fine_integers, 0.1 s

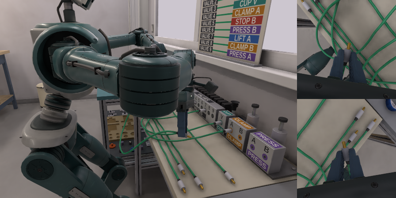R 345 -303 900, -6 -28 -96, -59 -77 26, 12. L 341 97 899, -7 27 -96, 59 -76 -26, 12. Base. Camera 140 -765 1184, 20 92 -34, 98 -22 0
34514,-30258,89967,27121,-8954,454,1165,34098,9717,89932,-27124,-9031,-311,1162,0,0,0

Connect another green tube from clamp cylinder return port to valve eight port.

37618,-30115,89884,28319,-7149,1134,0,37403,5473,89849,-28325,-7221,-984,0,21,0,-3
